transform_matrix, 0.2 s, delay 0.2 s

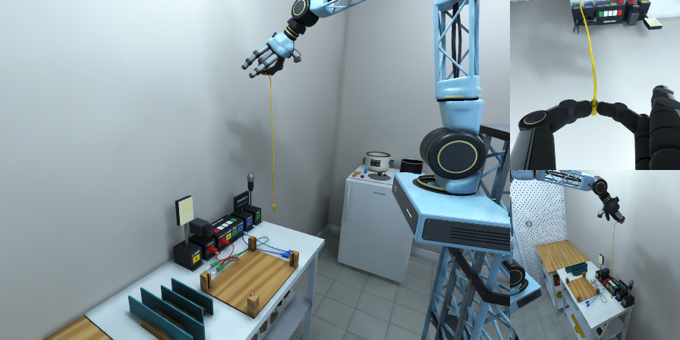R 703 -292 774, 62 -18 -77, 37 93 9, 6, tips 0 -17 158, 30 106 172, 0 12 161, -30 95 176. Camera 382 921 710, 27 -92 -28, -96 -29 1
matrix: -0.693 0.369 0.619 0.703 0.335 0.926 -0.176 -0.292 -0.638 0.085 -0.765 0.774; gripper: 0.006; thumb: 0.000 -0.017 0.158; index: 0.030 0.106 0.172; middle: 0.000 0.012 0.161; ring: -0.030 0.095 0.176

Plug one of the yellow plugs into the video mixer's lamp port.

matrix: -0.694 0.369 0.619 0.703 0.335 0.926 -0.176 -0.292 -0.638 0.085 -0.765 0.774; gripper: 0.000; thumb: 0.000 0.004 0.143; index: 0.030 0.108 0.171; middle: 0.000 -0.022 0.134; ring: -0.030 0.094 0.176
